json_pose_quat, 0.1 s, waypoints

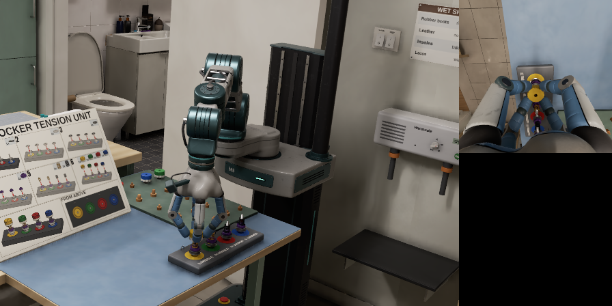R 662 234 86, 0 0 -100, -74 -67 0, 28, tips 0 -23 157, 24 0 157, 0 24 157, -23 0 157. Base. Camera 1753 1059 722, -78 -54 -31, -59 80 9
{"arm": {"position": [0.662, 0.234, 0.086], "rotation": [0.001, -0.913, 0.407, 0.002], "gripper": 0.028, "thumb": [0.000, -0.023, 0.157], "index": [0.024, 0.000, 0.157], "middle": [0.000, 0.024, 0.157], "ring": [-0.023, 0.000, 0.157]}, "base": [0.000, 0.000, 0.000]}

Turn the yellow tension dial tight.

{"arm": {"position": [0.662, 0.233, 0.087], "gripper": 0.031, "thumb": [0.000, -0.026, 0.157], "index": [0.027, 0.000, 0.157], "middle": [0.000, 0.027, 0.157], "ring": [-0.026, 0.000, 0.157]}}
